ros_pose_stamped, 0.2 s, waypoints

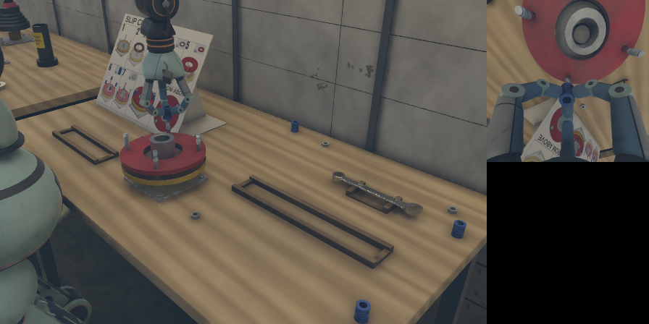R 342 -65 133, -1 -1 -100, -54 84 0, 16, tips 0 -17 132, 14 8 132, -14 7 132. Base. Camera -210 -906 544, 60 64 -48, 72 -69 0
pose: {position: {x: 0.3421, y: -0.0653, z: 0.1325}, orientation: {x: 0.279, y: -0.960, z: 0.002, w: 0.004}}
gripper: {position: 0.0164}
thumb: {thumb_x: 0.0000, thumb_y: -0.0175, thumb_z: 0.1317}
index: {index_x: 0.0136, index_y: 0.0075, index_z: 0.1318}
middle: {middle_x: -0.0138, middle_y: 0.0073, middle_z: 0.1320}
base: {forward: 0.0000, left: 0.0000, turn_left: 0.000}

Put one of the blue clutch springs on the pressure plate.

pose: {position: {x: 0.3416, y: -0.0643, z: 0.1067}, orientation: {x: 0.279, y: -0.960, z: 0.002, w: 0.003}}
gripper: {position: 0.0016}
thumb: {thumb_x: 0.0000, thumb_y: -0.0120, thumb_z: 0.1284}
index: {index_x: 0.0059, index_y: 0.0031, index_z: 0.1268}
middle: {middle_x: -0.0057, middle_y: 0.0019, middle_z: 0.1269}
base: {forward: 0.0001, left: 0.0002, turn_left: 0.000}
